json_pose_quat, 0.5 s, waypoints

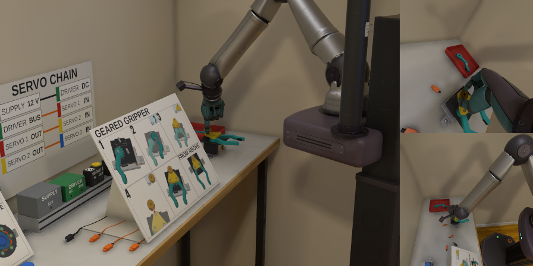R 587 31 85, 0 1 -100, 72 -69 0, 10, tips 17 28 124, 17 61 125, 7 45 63, -10 42 56, -22 42 51. Base. Camera -795 1275 650, 72 -63 -30, -66 -75 -1
{"arm": {"position": [0.587, 0.031, 0.085], "rotation": [0.002, -0.919, -0.393, -0.003], "gripper": 0.010, "thumb": [0.017, 0.028, 0.124], "index": [0.017, 0.061, 0.125], "middle": [0.007, 0.045, 0.063], "ring": [-0.010, 0.042, 0.056], "little": [-0.022, 0.042, 0.051]}, "base": [0.000, 0.000, 0.000]}

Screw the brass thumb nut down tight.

{"arm": {"position": [0.588, 0.033, 0.085], "rotation": [-0.002, -0.984, 0.177, -0.001], "gripper": 0.000, "thumb": [0.019, 0.045, 0.119], "index": [0.018, 0.046, 0.119], "ring": [-0.010, 0.043, 0.056], "little": [-0.021, 0.041, 0.051]}}
